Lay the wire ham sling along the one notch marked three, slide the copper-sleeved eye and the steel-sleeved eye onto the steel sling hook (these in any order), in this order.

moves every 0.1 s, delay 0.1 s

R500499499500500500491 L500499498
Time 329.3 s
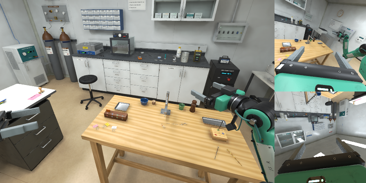C530 R573566376462507592408510462110e619638277 L424568335584511553554481418110e363616230

R489494511502495505500
R472487529505487513490
R459479539508483519500
R453472538512482522492
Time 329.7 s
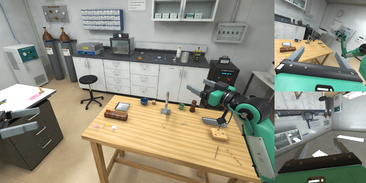C530 R566563385451497587413501451092e617638283 L424568335584511553554481418110e363616231

R452465525515484525500
R454460510517486527494
R461456494520487527500
R473455482522489528492
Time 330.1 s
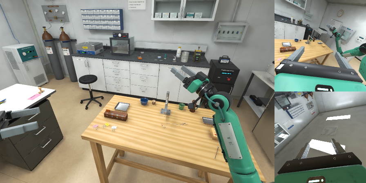C530 R545546393441453566431485429078e599643302 L424568334584511553554481418110e363616230

R488460476521492529500
R498466474519492530500e407527510
R507473479514492532495e389523507
R516482490505490533500e400511503
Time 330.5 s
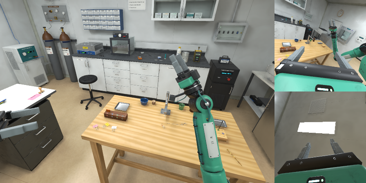C530 R542533385460420545447481418065e578650305 L424568334584511553554481418110e363616230

R526493502496489534496e425503499
R534503512490489534500e451500497
R538512521486491533500e475500497
R540520528484492532500e495500498
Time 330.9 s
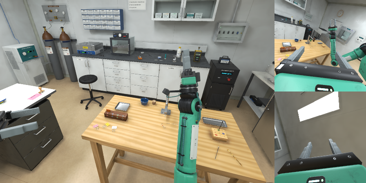C530 R556532389500413550479451415061e546653305 L424568334584511553554481418110e363616230

R540529532482493531495e511501499
R538536533480494530500e519501500
R534543532478494530500e518501500
R529549530476495529500e513500501
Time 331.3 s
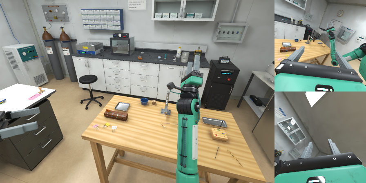C530 R570545401525433570511430429056e550654304 L424568334584511553554481418110e363616230

R522554527475495528495
R516559523474495527500
R509562519474495526500
R503563516473495525500
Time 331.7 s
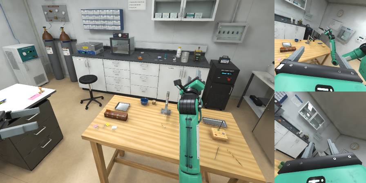C530 R578569413538476589547422459051e554654304 L424568334584511553554481418110e363616230

R498564513472495524496
R492563508472494523500
R487562502471494523500
R482559495471493522500
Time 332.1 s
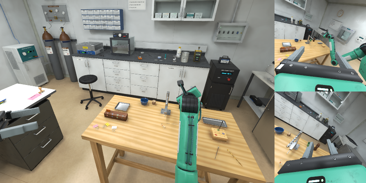C530 R575600418528532591578438498047e547652308 L424568334584511553554481418110e363616230

R477555488470492522496
R473550482470492521500
R470543475470491520500
R467535469470490520500e479488514
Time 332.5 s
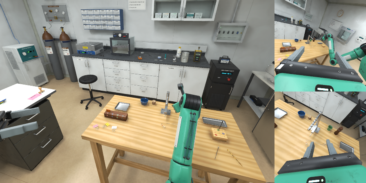C530 R564622411501572570591471529043e540649312 L424568334584511553554481418110e363616230

R470531475474491517497
R476533489481493512500
R484538506489496507500
R491540521
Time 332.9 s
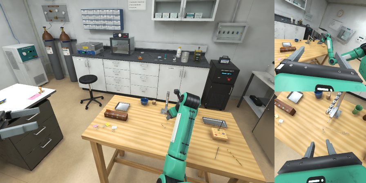C530 R553637407479586546590499543040e535646314 L424568334584511553554481418110e363615230

R495542529
R496542531500500500500e501498502
R496538528e501497504
R497530523e502497505
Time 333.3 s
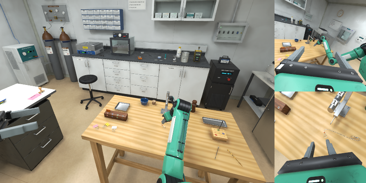C530 R551653418478587544590501543040e535646314 L424568334584511553554481418110e363616230

R499520515
L501499499
R501500501
hold
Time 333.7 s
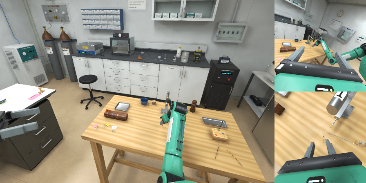C530 R550660423478587545590501543040e536646315 L424568334584511553554481418110e363616230

hold
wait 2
R501498499
R501498498
hold
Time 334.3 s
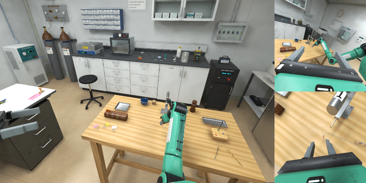C530 R550660423478587545590500543040e536646315 L424568334584511553554481418110e363616230

R501499499
hold
R501500501500500500492
R500510509499501499500
R500520517497501498487
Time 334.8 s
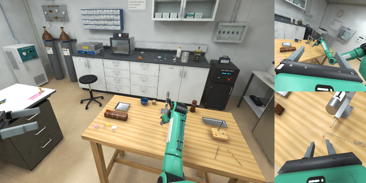C530 R550660424478587545590500543039e536646315 L424568334584511553554481418110e363616230

R499525520497501498500
R499524518498502499500
R498521513
R498516508
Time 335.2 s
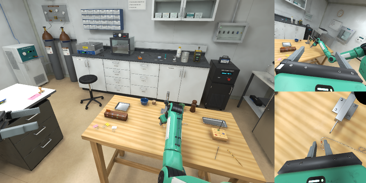C530 R550670431481589542591500541026e538643320 L424568334584511553554481418110e363616230

R498508503
R499504501500500500475
hold
hold
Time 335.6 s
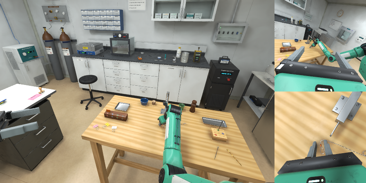C530 R549674434481589542591500540014e539642322 L424568335584511553554481418110e363616231

hold
R500504499
R497499493
R493495485
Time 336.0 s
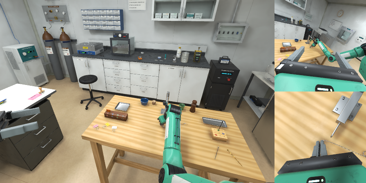C530 R549674434481589542592500540004e538643321 L424568335584511553554481418110e363616230

R489494478
R487495475e485509482
R486497473
R487500474
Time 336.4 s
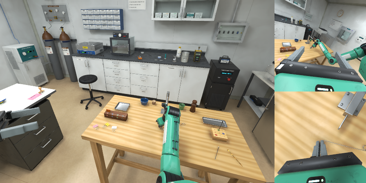C530 R545672426481589542591500540004e534646315 L424568334584511553554481418110e363616230

R489502478
R491504482500500500516
R495503490
R498501496
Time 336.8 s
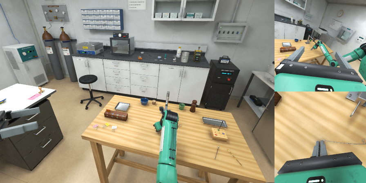C530 R540673417482589542592500540010e530650306 L424568334584511553554481418110e363615230

hold
R501499500498499500500
R501498499493499497500
R501496498487500494500
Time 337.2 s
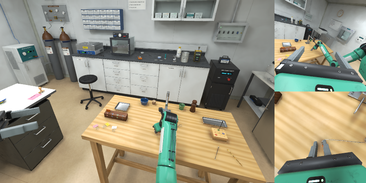C530 R539673416482590540591500541020e530649308 L424568334584511553554481418110e363616230

R501495498483500492500
R502494498483500492500
R502494497483500492500
R502494497483500492503
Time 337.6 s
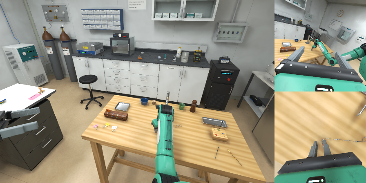C530 R539672415492598517591500541020e532642318 L424568334584511553554481418110e363615230

R502493497483500492500
R502493497484500492500
R501495498490500495500
hold
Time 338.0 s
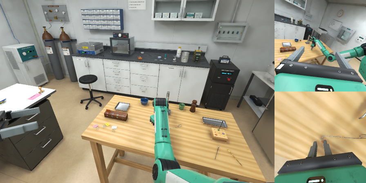C530 R540670415502600495591500541023e533636326 L424568334584511553554481418110e363615230

hold
R501499499
R501500499500499500497
R502503500501494501500
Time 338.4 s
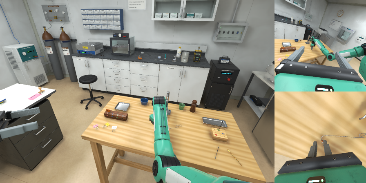C530 R540669415504600492591500541023e533635328 L425568334584511553554481418110e363615230

R503506500503488502500
R504507499503484502500
R504508499503485502500e505505495
R502511499502491501500
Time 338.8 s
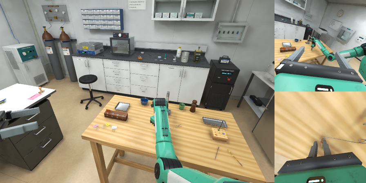C530 R541672415503600495584500554020e536637326 L424568334584511553554481418110e363615230

R501513499
R501509499
R501507499500500500480
hold
